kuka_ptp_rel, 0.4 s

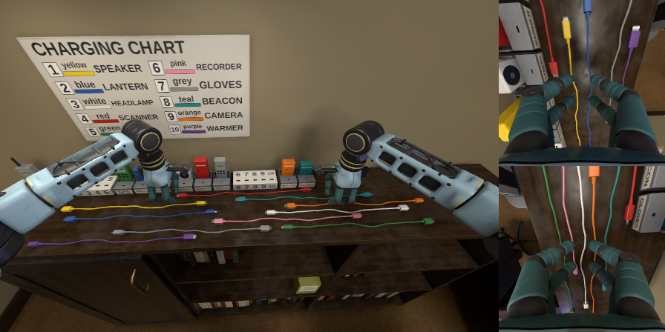R joints 69 49 -70 88 76 -93 37, 525 -268 84, 0 0 -100, 100 0 0, 18, tips 19 -17 131, 19 17 131, -19 17 131, -19 -17 131. L joints 69 47 -69 88 75 -94 37, 528 251 86, 0 0 -100, -100 0 0, 23, tips 19 19 131, 19 -19 131, -19 -19 131, -19 20 131. Torso joints 871. Base. Head 0 43. Camera 138 -3 577, 73 0 -68, 0 -100 0

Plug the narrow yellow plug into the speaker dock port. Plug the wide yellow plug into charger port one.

R: PTP_REL {A1 -0.07, A2 0.13, A3 0.03, A4 -0.18, A5 0.07, A6 0.13, A7 -0.30}
R: GRIP(18.1)
L: PTP_REL {A1 0.11, A2 -0.37, A3 -0.07, A4 -0.18, A5 -0.10, A6 -0.12, A7 0.17}
L: GRIP(22.5)
SET_base({forward -7.2, left 109.1, turn_left 1.12})
